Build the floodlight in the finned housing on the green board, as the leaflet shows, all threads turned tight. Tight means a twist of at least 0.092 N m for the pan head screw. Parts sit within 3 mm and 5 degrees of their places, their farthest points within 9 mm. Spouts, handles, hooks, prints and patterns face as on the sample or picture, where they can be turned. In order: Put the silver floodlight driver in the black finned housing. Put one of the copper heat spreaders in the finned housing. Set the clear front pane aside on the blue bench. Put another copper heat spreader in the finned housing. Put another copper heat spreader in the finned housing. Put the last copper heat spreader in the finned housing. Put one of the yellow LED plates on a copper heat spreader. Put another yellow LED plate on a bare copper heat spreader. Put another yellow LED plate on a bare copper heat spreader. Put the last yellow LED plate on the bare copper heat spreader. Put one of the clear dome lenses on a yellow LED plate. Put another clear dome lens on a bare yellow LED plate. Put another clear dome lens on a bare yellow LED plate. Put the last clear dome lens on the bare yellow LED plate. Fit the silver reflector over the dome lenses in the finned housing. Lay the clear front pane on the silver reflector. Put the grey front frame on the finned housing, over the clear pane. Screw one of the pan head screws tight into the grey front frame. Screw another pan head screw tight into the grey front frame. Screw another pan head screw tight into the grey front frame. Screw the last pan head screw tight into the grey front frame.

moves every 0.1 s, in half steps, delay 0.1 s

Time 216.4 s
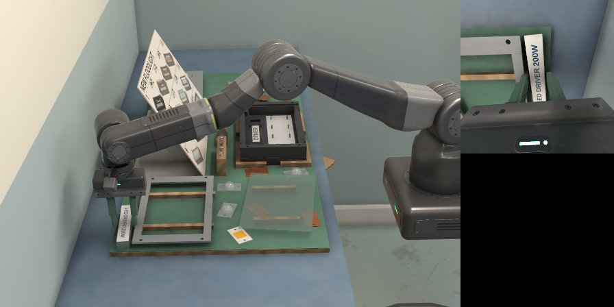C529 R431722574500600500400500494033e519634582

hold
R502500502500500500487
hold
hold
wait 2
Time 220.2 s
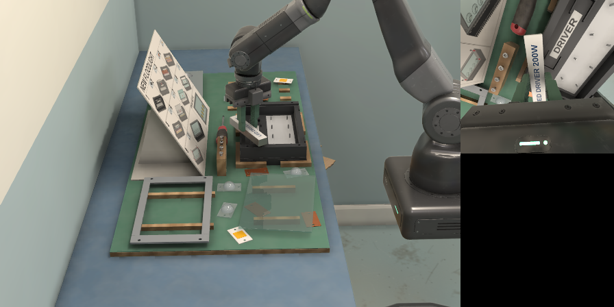C529 R503706660498600504589500545026e561582624

R517498574500552500500
R511498553500538502500
R505504530502522502500
R502514514502510500500
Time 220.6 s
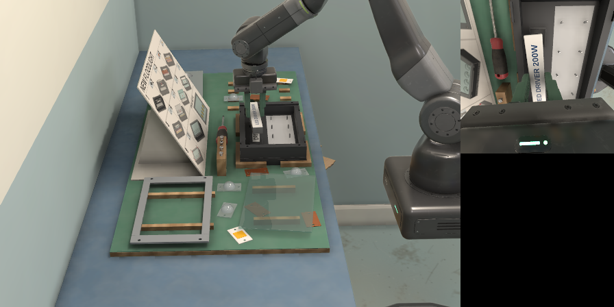C529 R507706677499600505600500505026e561584633

R501524504500504500500
R502528500
R502518498
R502504498
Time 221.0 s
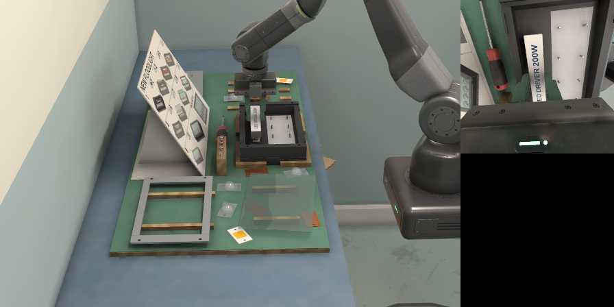C529 R507711679500600505600500500026e558586635

hold
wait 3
R501498496
hold
hold
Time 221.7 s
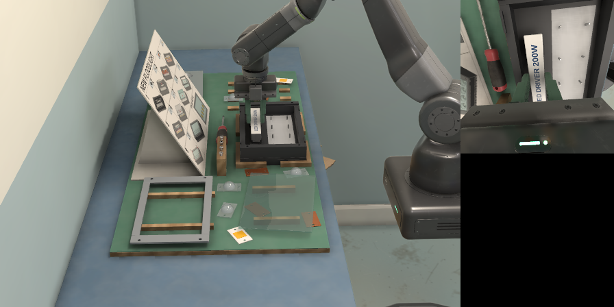C529 R507712679500600505600500500026e557587635

R502496498
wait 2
R502500498
R504504497
R504508497
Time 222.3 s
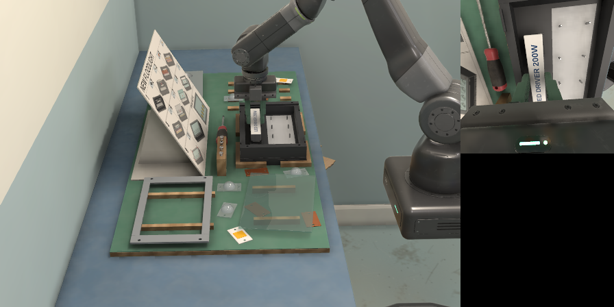C529 R507713678500600505600500500026e557587635

R502506498
R501504496
R501504496
R501504496
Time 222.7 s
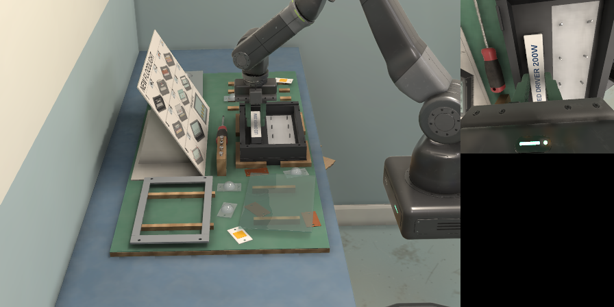C529 R507715678500600505600500500026e556587636

R502504498498500500500
R502504498496500501500
R502502500494500501500
R502502500494500499500
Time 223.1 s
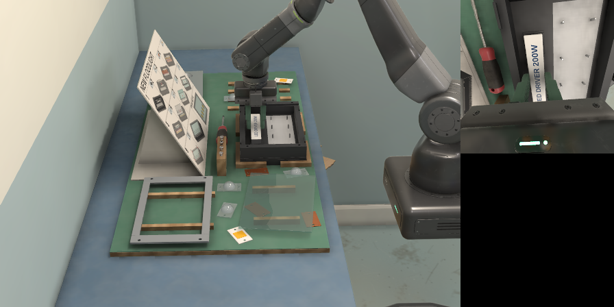C529 R507716678500600503600500500026e555588636

R502502500
R502500500498500500500
hold
hold
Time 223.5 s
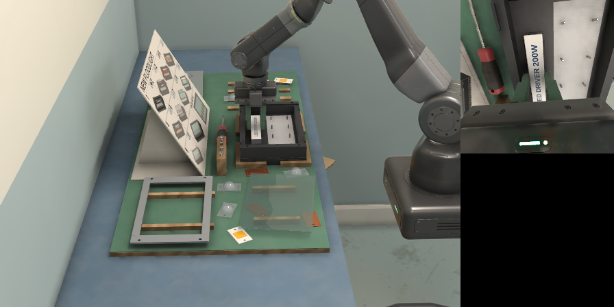C529 R507717678500600500600500500026e555589638

hold
hold
R502500498500500500510
R502500498500500500508
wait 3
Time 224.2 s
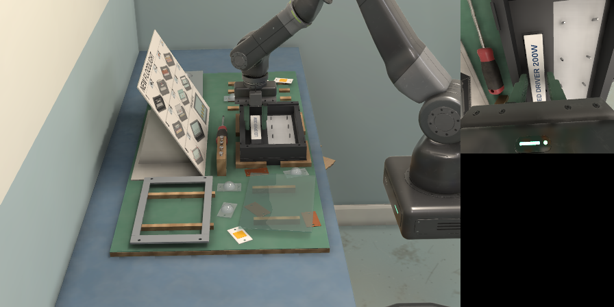C529 R507717678500600500600500500034e554589638

hold
R502496500
R502488500e500490500
R502472498e500474500
R502456498e502460500
R502450498e504456499
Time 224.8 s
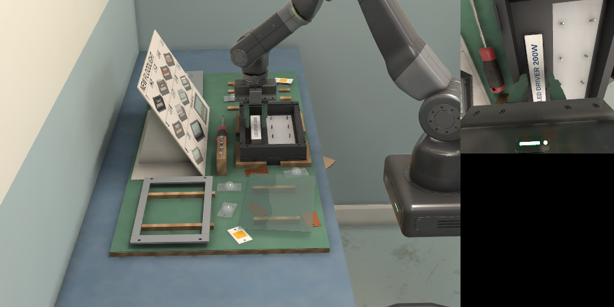C529 R507714678500600500600500500034e555587638

R502450500e504456499
R502456500e502458500
R502468498e494464503
R502486498e492480503
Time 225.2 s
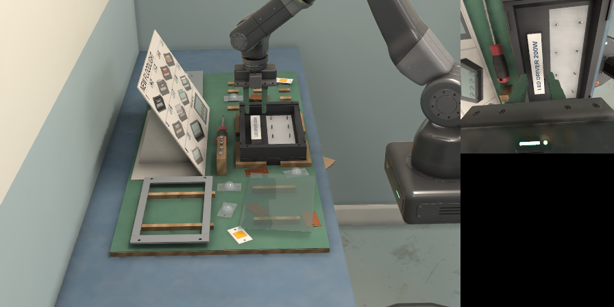C529 R507704678500600500600500500034e555577637

hold
hold
hold
hold
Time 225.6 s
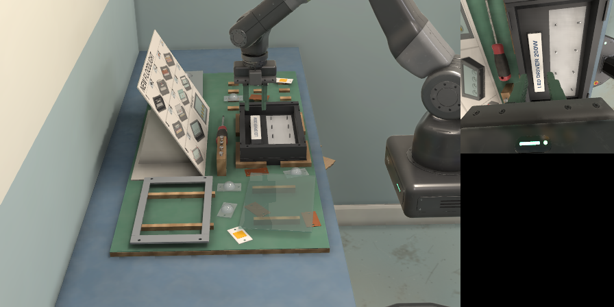C529 R507702678500600500600500500034e554574638

hold
B499494500
B498484500
B498472500
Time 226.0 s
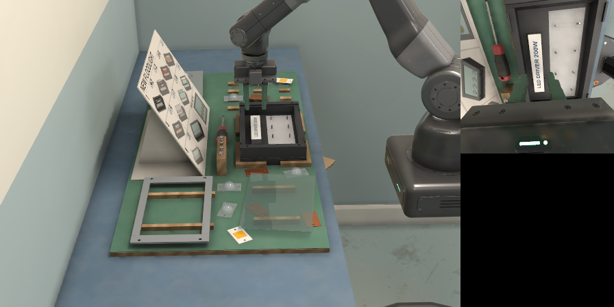C529 R507702679500600501600500500034e555574639

B497462500
B496453500
B495446499
B495440499
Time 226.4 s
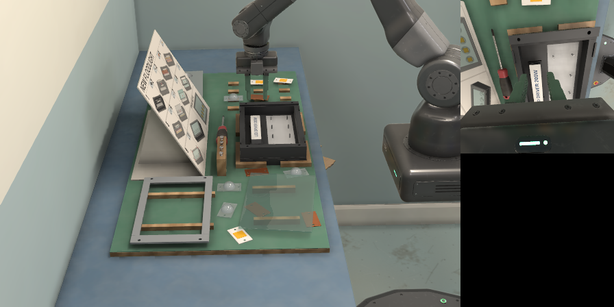C529 R509702697500600501600500500034e556574654

B494437500
B494436500
B494437499
B495440499
